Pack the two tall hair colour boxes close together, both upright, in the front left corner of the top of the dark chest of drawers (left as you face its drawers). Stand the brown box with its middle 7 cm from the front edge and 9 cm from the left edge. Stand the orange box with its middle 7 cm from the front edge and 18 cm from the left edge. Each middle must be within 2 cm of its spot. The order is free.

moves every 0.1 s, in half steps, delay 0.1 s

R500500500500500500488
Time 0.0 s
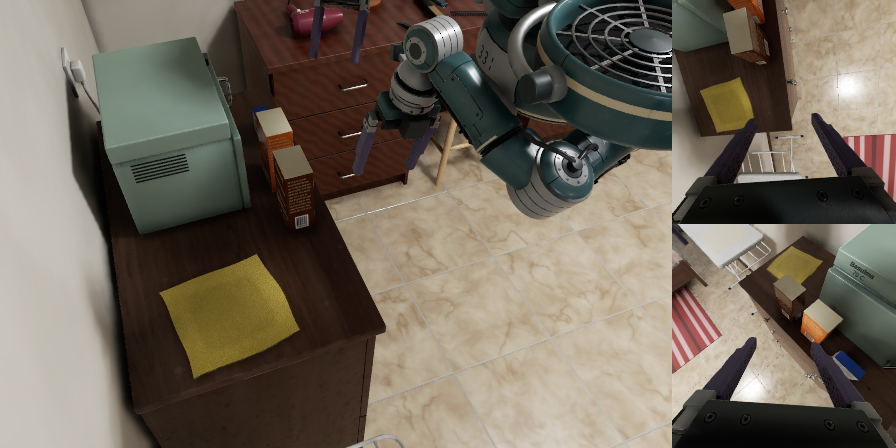C548 R504652496484578439410515542080e553636558 L525650415481598510594515530080e571617375

R493502486502494502500 L505504486500498500500
R484504467504486506500 L512510463500494500500e517522483
R476504453504478510500 L519516445500490500500e529530475
R471504447504474510500e446506457 L521518437500488500500e537534470
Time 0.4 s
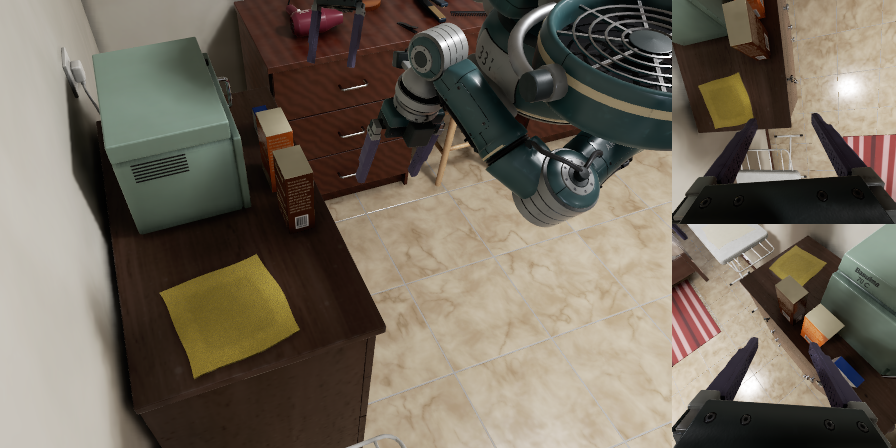C548 R502653492486579440408512536070e550634557 L526651410481598510593515533080e573619373

R471506441506472510500e437518439 L523518433500488500500e543530470
R469508433506468508500 L526524425500486500500e549532470
R464508426508462510500 L530526414500484500500
R462510418508458508500 L533528404498484498500e576504458
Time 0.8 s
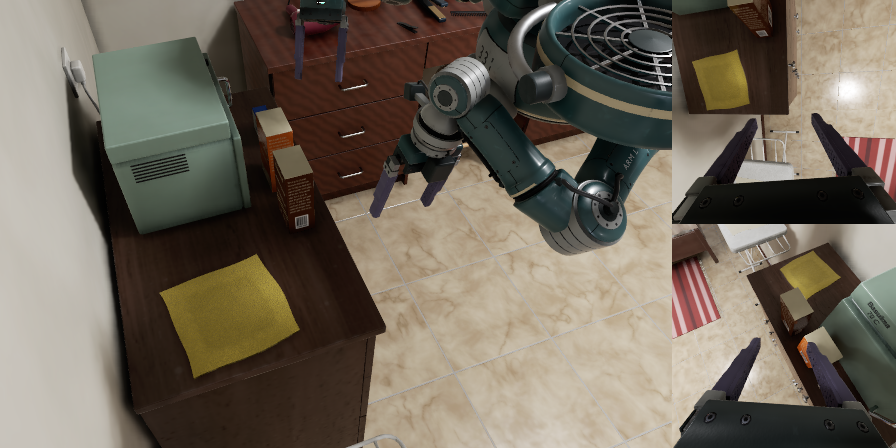C548 R496654480495581441401505516068e538636546 L531655396480598508590515541080e582626367

R462512416508456508500 L533526402498484498500e584484458
R460512418506456506500 L532526410500484500500e578478466
R460512420504456506500 L530524416500484500500
R467512432502462504500 L525520433500486498500
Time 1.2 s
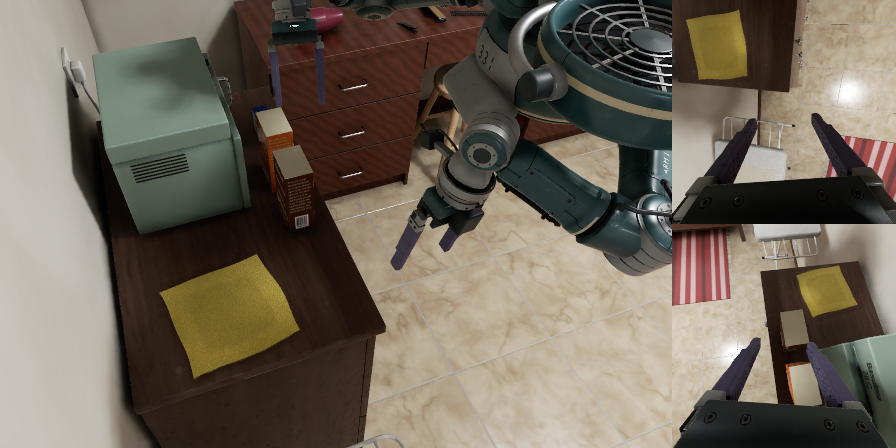C548 R488656463510584446401501484068e525633525 L538661377479598506584515551080e598624359

R475510447502470502500 L517514447500490498500
R484506469500482502500 L510508467500494500500
L505504486
R496502498
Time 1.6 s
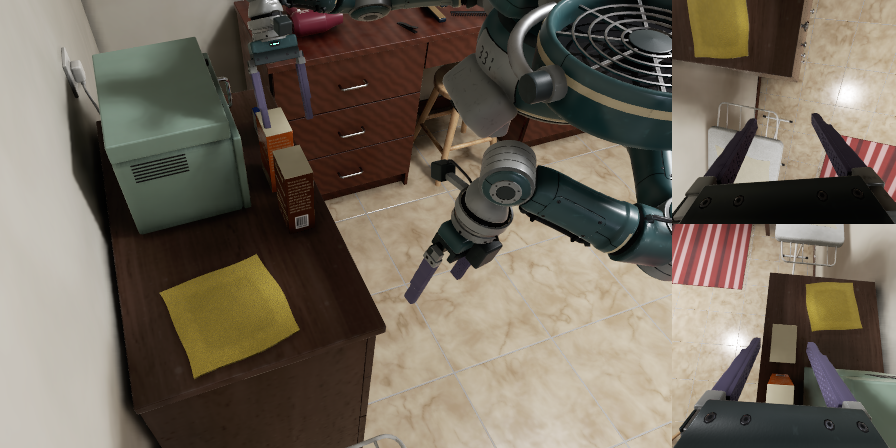C548 R484658453519585450406500465068e521623507 L541664367479598505581514557080e605624357

R498502500
hold
hold
R500502500 L500502500
R500514500e500512498 L500514500e500514500
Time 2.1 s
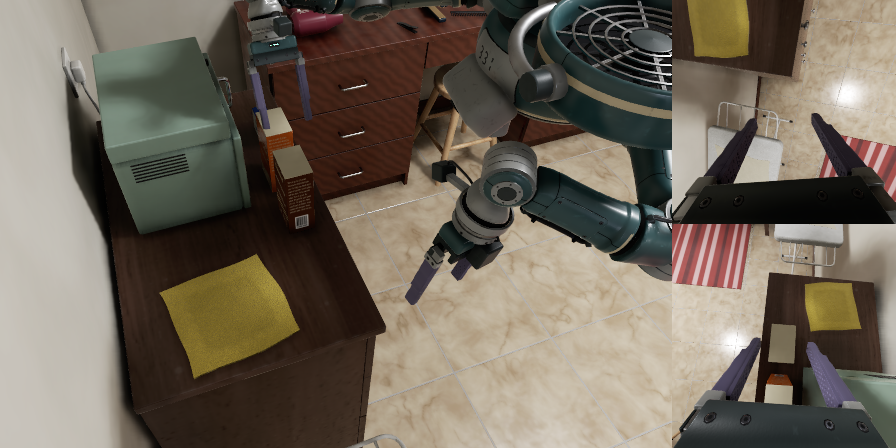C548 R484658453518585450406500466068e521624507 L541664367479598505581515557080e606624357

R500530500e500526498 L500530500e500528500
R500544500e500538500 L500544500e502538500
R500544500e500542500 L500546500e502538500
R500538500e500538500 L500540500e502536500
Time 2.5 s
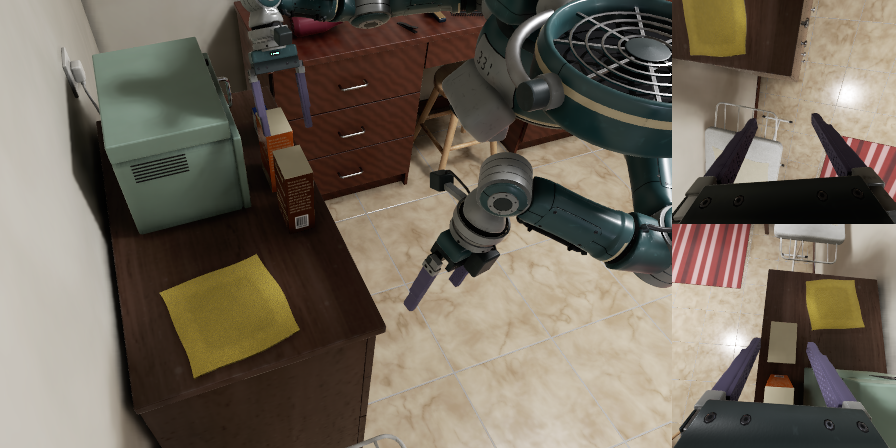C548 R484664453518585450406500466068e521628507 L541669367479598505581515557080e606628357

R500528500e500530498 L500528500e498532498
Re498518498 Le496522500
hold
hold
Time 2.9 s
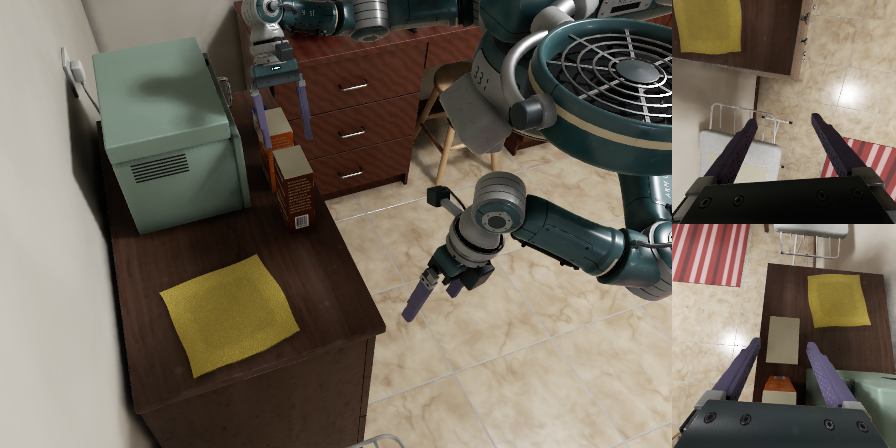C548 R484670453518585450406500466068e521635506 L541675367479598505581514557080e606635357

hold
hold
R506522496502498500500
R509548490502498500497
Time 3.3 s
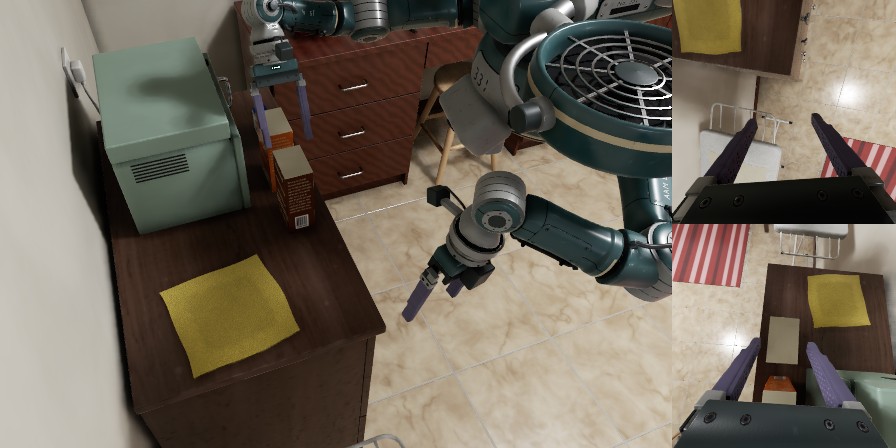C548 R484670453518585450406500466068e521635506 L541675367479598505581515557080e606635357

R513578479
R511590473
R509580476
R505554484500500500497
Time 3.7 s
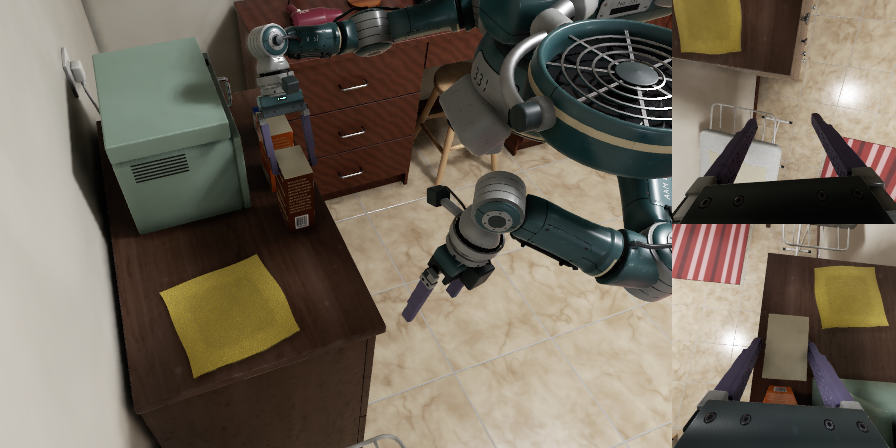C548 R486685449519585451406500465065e523642506 L541675367479598504581515557080e606635357

R502526492
R502510496500500502497
hold
R500500500500500500497
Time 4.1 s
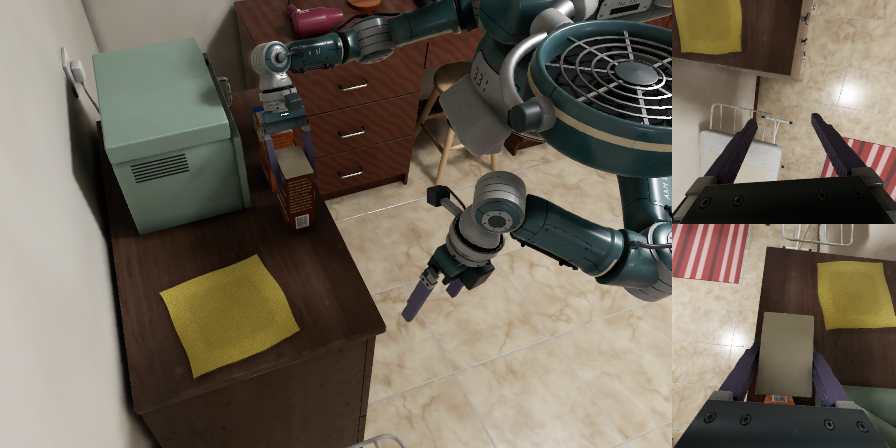C548 R487690447518585451406500465059e524645504 L541675367479598505581515557080e606635357

hold
R500498500500500500497
hold
hold
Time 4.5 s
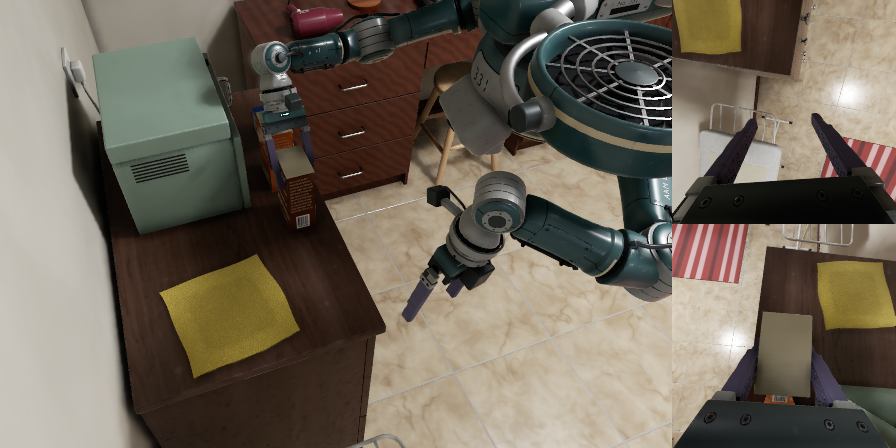C548 R487690447518585451406500465055e524645504 L541675367479598505581515557080e606635357

hold
hold
hold
R498498500
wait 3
R500474500
R500454500
R498460500
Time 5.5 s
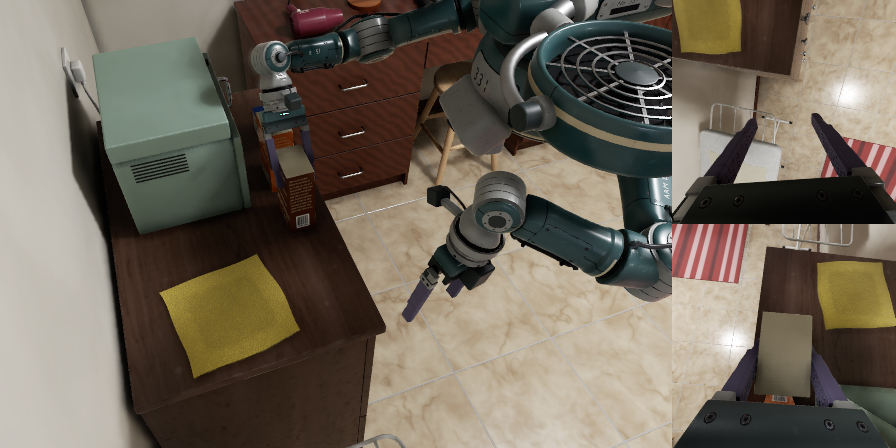C548 R487689447518585451406500465055e523645505 L541675367479598505581515557080e606635357

R500482502
R500496500
hold
hold
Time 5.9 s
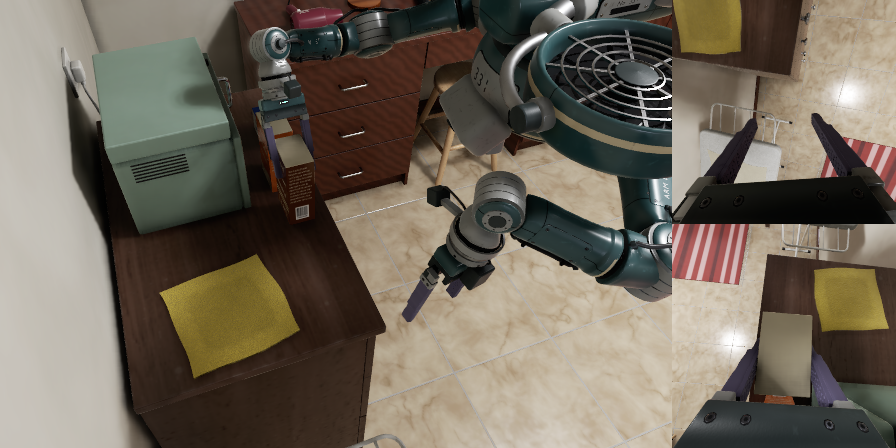C548 R487684447518585451406500465055e523643505 L541675367479598505581515557080e606635357

hold
hold
R500500500
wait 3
R503500486500512500500
R509500472500524500500
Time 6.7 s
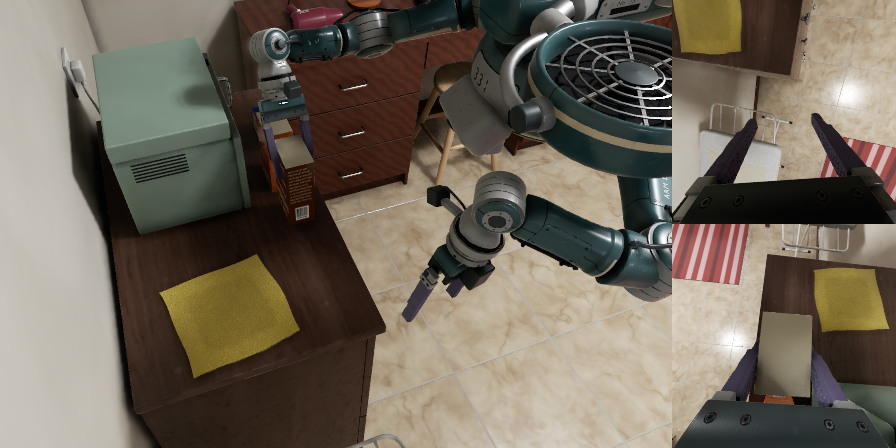C548 R487684447518585451406500466055e523643505 L541675367479598505581515557080e606635357

R516500455500538500500
R517500445500548500500
R521500437500552500500
R521498435500554498500
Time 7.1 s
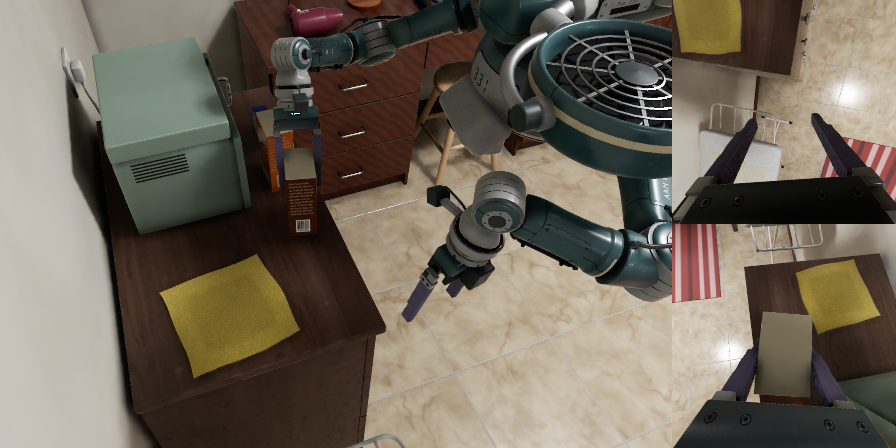C548 R490684437503585448400500493055e525648507 L541675367479598505581515557080e606635357

R521498437498556498500e511526469
R519498439498556500500
R521500439498556500500
R519496439498556500500
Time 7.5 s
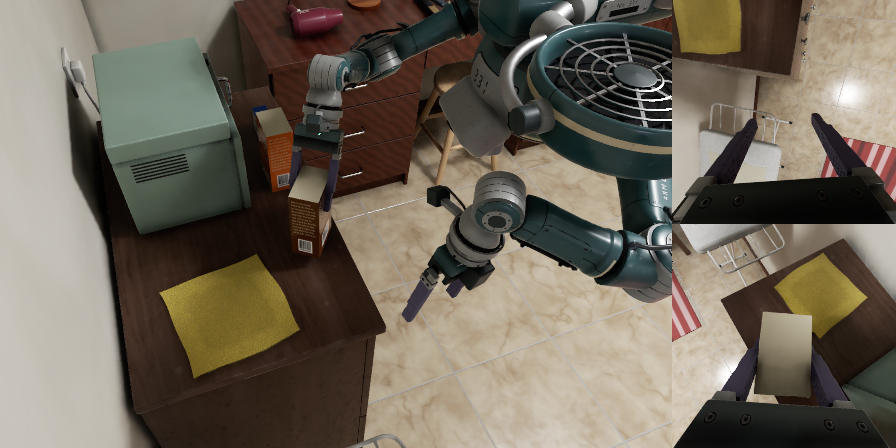C548 R494684425483585451405499531055e527654501 L541675367479598505581515557080e605635357

R521498439498556498500
R521498441500556498500
R523500441500556498500e524480421
R523500441500556500500e526466419
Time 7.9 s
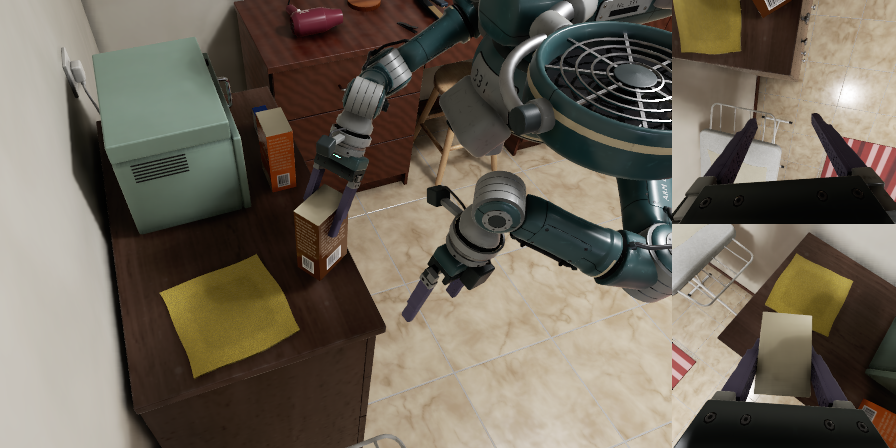C548 R499684412466585461424500565055e531654488 L541675367479598504581515557080e605635357

R521502443500554500500e528452421
R522506449500550500500e536450422
R516514461498544500500e539460436
R513522475498534500500e536472450
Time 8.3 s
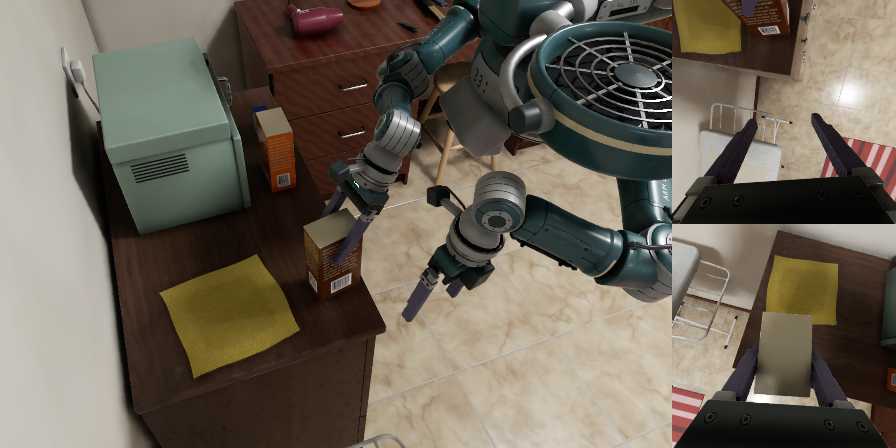C548 R503686401454585476453499588055e537645471 L541675367479598504581515557080e605635357

R505524488498520500500
R502520494
R500514498
R500504500500500500500
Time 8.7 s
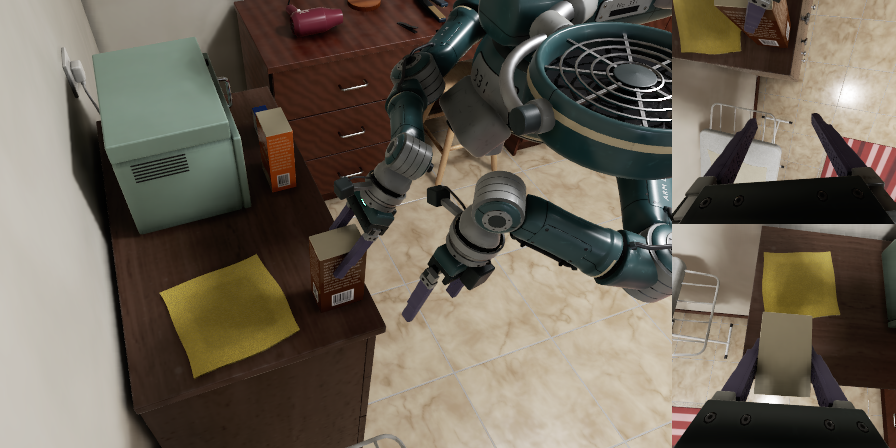C548 R504690399451585481465500594055e543642464 L541675367479598505581515557080e605635357

hold
hold
R500502500500500500520
hold
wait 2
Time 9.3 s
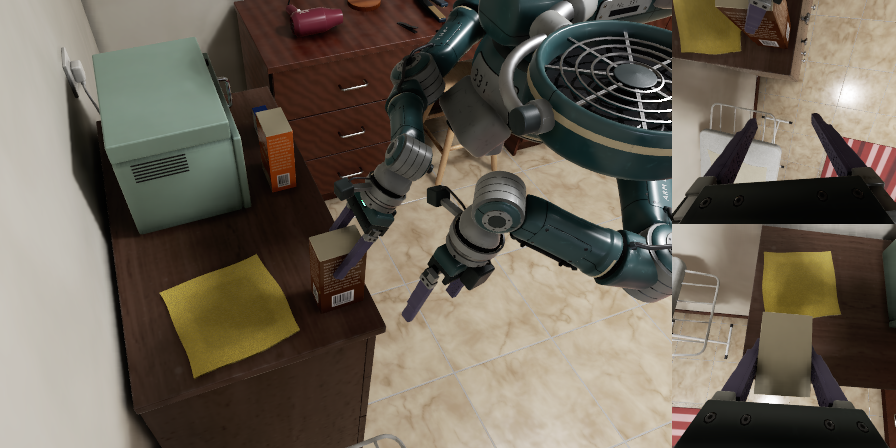C548 R504690399451585481465500594055e543642465 L541675367479598505581515557080e605635357

hold
hold
hold
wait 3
R506470502e488478503
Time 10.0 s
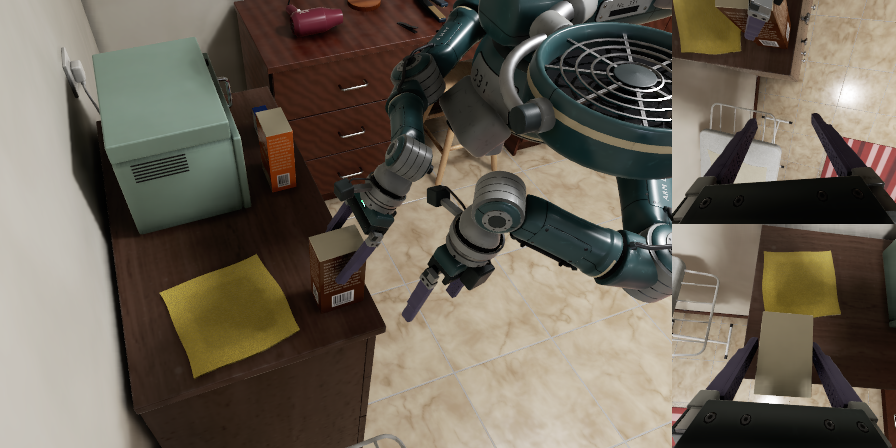C548 R504691399451585481465500594075e543642464 L541675367479598505581515557080e605635357

R510438504e478454505
R514410507500504500500e478432503
R513406515502512498500e490432500
R500420540502530500500e490444506
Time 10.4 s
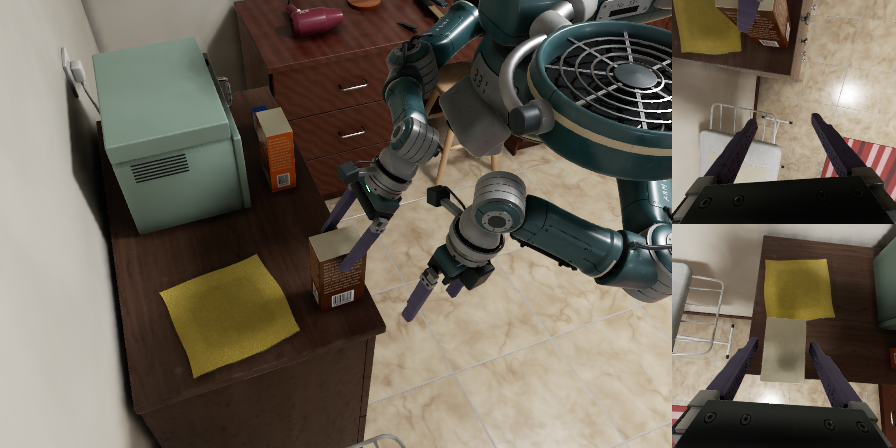C548 R506680399450585482466500594075e540635465 L541675367479598505581515557080e606635357

R481446567500546500497e485462513
R464472590500556500500e473476529
R457492598502556500500e470482538
R455502604502556500500e468490540
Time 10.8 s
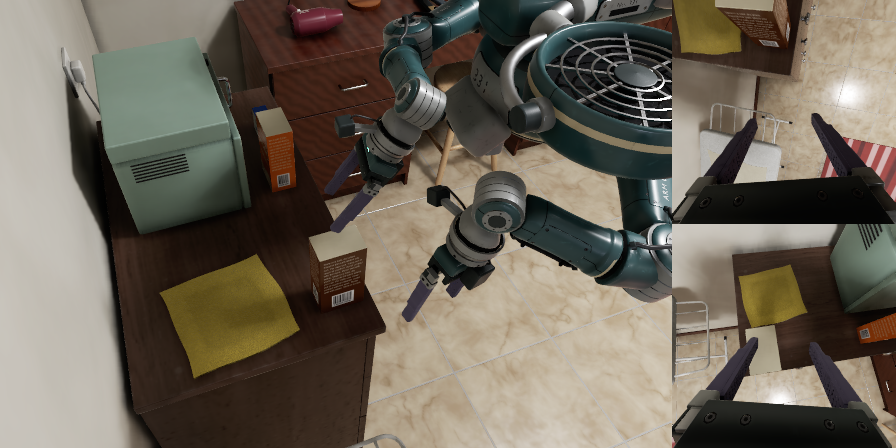C548 R503668411448585496493500600075e536626468 L541675367479598505581515557080e606635357

R455504602502556500497e472486541
R457504602500558500500e476476537
R457502602500558500500e478476539
R459502602502556500500e482484537
